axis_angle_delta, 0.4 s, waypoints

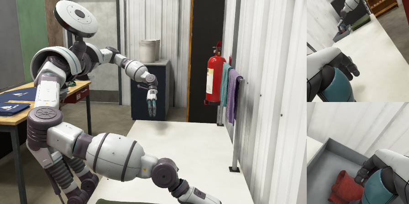R 815 -689 854, 17 -2 -99, 97 -19 17, 44, tips 21 26 153, 30 90 155, 6 90 154. L 455 355 924, 4 -17 -98, -26 95 -17, 76, tips 21 -10 153, 30 -106 155, 6 -106 154. Base. Camera 739 -1475 1502, -14 96 -26, 99 15 0

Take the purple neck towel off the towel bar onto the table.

right position: -1.2 0.2 -0.2; rotation: 0.19 0.98 0.02 9.0; gripper: 4.4; thumb: 0.0 0.0 0.0; index: 0.0 0.0 0.0; middle: 0.0 0.0 0.0
left position: 0.0 0.1 0.0; rotation: 0.97 0.25 0.01 0.6; gripper: 7.6; thumb: 0.0 0.0 0.0; index: 0.0 0.0 0.0; middle: 0.0 0.1 0.0
base: 0.0 0.0 0.0
